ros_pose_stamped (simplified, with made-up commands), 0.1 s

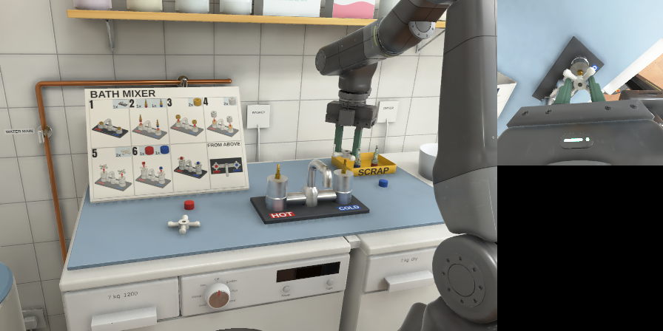R 421 -322 156, 0 0 -100, -99 -11 0, 32. Base. Camera 71 589 471, 54 -76 -36, -81 -59 3
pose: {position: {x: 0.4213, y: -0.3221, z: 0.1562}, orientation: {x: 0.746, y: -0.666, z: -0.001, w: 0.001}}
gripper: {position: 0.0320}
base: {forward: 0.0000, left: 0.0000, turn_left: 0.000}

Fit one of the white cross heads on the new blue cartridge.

pose: {position: {x: 0.4213, y: -0.3225, z: 0.1465}, orientation: {x: 0.747, y: -0.665, z: -0.001, w: 0.001}}
gripper: {position: 0.0002}
base: {forward: -0.0001, left: 0.0002, turn_left: 0.000}
